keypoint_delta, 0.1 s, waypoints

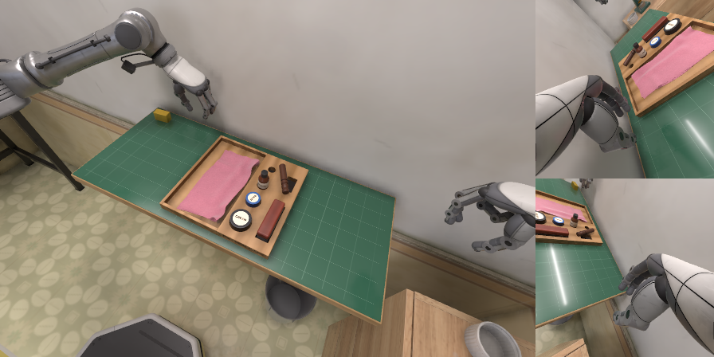R 398 368 197, 0 100 0, -27 0 96, 39, tips 14 23 134, 26 78 136, 7 79 135, -11 43 71. L -167 457 606, 6 99 15, -94 1 33, 39, tips 14 -23 134, 25 -78 135, 6 -78 135, -11 -43 71. Base. Camera 574, 7 78 62, 100 -9 0

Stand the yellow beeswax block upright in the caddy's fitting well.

R499500500501500504503501496t500499500i500500500m500500501r500500500 L450510530500500500500500500t500500500i500500500m500500500r500500499 B500500500
